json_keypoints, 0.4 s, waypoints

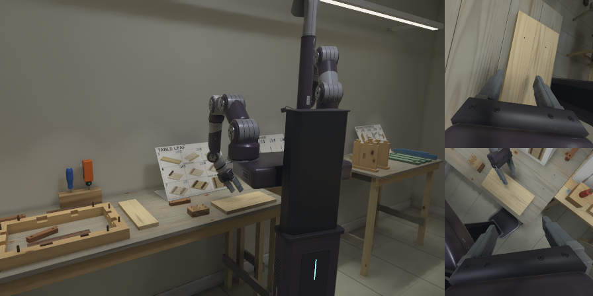R 315 -163 1151, 14 39 -91, 89 -45 -5, 94. L 388 83 883, -14 -53 -84, -90 -27 33, 64. Base. Camera -1034 649 1414, 93 -32 -20, -32 -95 2
{"right": {"points": [298.1, -209.1, 1260.5, 264.2, -136.9, 1154.3, 365.9, -188.1, 1148.2]}, "left": {"points": [405.5, 146.5, 982.9, 350.1, 71.3, 896.5, 426.4, 94.2, 868.8]}, "base": [0.0, 0.0, 0.000]}

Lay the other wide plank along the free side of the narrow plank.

{"right": {"points": [298.0, -207.9, 1260.7, 264.2, -135.8, 1154.3, 365.9, -187.0, 1148.5]}, "left": {"points": [355.0, 292.9, 1007.0, 343.0, 211.0, 910.4, 401.0, 269.0, 890.8]}}
